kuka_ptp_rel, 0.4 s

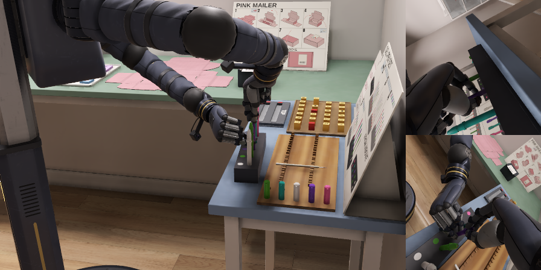R joints 90 71 -110 108 114 -44 -54, 450 -264 133, 0 -1 -100, 27 96 -1, 0, tips 16 39 124, 23 53 125, 6 55 125, -10 43 56, -22 41 51. L joints 48 5 -93 78 -17 2 -16, 445 -261 67, 70 -66 -26, 69 72 1, 0, tips 16 -36 124, 16 -55 125, 7 -45 63, -10 -43 56, -22 -42 51. Torso joints 739. Base. Camera -205 -1308 615, 40 83 -39, 89 -45 -5

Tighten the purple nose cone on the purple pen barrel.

R: PTP_REL {A1 1.97, A2 4.40, A3 -3.62, A4 11.12, A5 -35.44, A6 8.76, A7 53.71}
R: GRIP(0.0)
L: PTP_REL {A1 -0.01, A2 0.03, A3 -0.01, A4 0.11, A5 -0.01, A6 -0.08, A7 -0.01}
L: GRIP(0.5)
